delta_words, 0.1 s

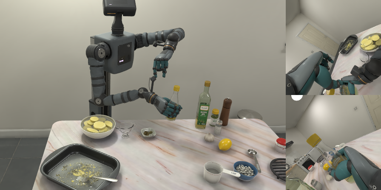R 234 714 1304, 97 25 -1, 2 -9 -100, 13, tips 16 31 122, 21 62 124, 5 56 122, -12 61 119, -28 74 109. L 121 553 1350, 4 94 -35, 59 26 76, 42, tips 15 -8 124, 15 -86 125, 6 -43 74, -10 -40 66, -22 -39 59. Camera 889, 3 45 89, 100 -6 0

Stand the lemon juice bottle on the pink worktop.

R right 27 down 16 away 3 tipaway 4 cw 1 close 13t504523493i500488497m500500500r500498500l499498500 L right 5 up 12 away 15 ccw 6 tipleft 2 open 7t500505500i500496500m500500500r500500500l500500500
